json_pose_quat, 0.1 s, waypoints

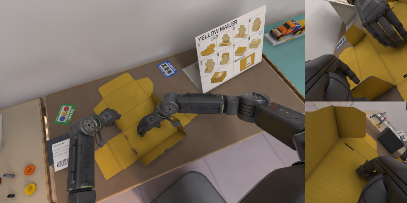R 468 -14 14, 1 2 -100, 17 99 2, 80, tips 13 -6 104, 18 87 105, 3 88 105, -10 88 102, -23 85 87. L 588 99 59, 17 -6 -98, -18 98 -9, 16, tips 13 -19 104, 13 -59 105, 6 -37 62, -9 -34 55, -18 -33 49. Base. Camera 245 107 793, 39 -25 -89, -58 -81 -3
{"right": {"position": [0.468, -0.014, 0.014], "rotation": [0.004, 0.083, 0.997, 0.010], "gripper": 0.080, "thumb": [0.013, -0.006, 0.104], "index": [0.018, 0.087, 0.105], "middle": [0.003, 0.088, 0.105], "ring": [-0.010, 0.088, 0.102], "little": [-0.023, 0.085, 0.087]}, "left": {"position": [0.588, 0.099, 0.059], "rotation": [0.083, -0.092, 0.992, -0.037], "gripper": 0.016, "thumb": [0.013, -0.019, 0.104], "index": [0.013, -0.059, 0.105], "middle": [0.006, -0.037, 0.062], "ring": [-0.009, -0.034, 0.055], "little": [-0.018, -0.033, 0.049]}, "base": [0.000, 0.000, 0.000]}

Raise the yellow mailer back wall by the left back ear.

{"right": {"position": [0.468, -0.014, 0.006], "rotation": [-0.002, 0.089, 0.996, -0.001], "gripper": 0.081, "thumb": [0.014, -0.005, 0.104], "middle": [0.001, 0.092, 0.106], "little": [-0.023, 0.086, 0.087]}, "left": {"position": [0.588, 0.100, 0.058], "gripper": 0.010, "thumb": [0.013, -0.024, 0.104], "index": [0.013, -0.054, 0.105], "middle": [0.006, -0.037, 0.063], "little": [-0.017, -0.032, 0.050]}}
